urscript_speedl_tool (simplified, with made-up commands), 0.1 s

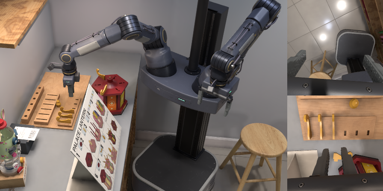R -297 1141 1451, 1 100 1, 0 -1 100, 22. L 335 983 1189, 0 100 0, -82 0 58, 110. Base. Camera 1292, 3 62 79, 100 -5 0

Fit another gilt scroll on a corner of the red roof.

right: speedl(in_tool([0.022, -0.007, 0.182, -0.02, 0.02, 0.18]), a=5)
right: rq_move(204)
left: speedl(in_tool([0.001, 0.003, 0.000, 0.00, 0.00, 0.00]), a=5)
left: rq_move(0)
set_base([0.000, 0.000, 0.00])
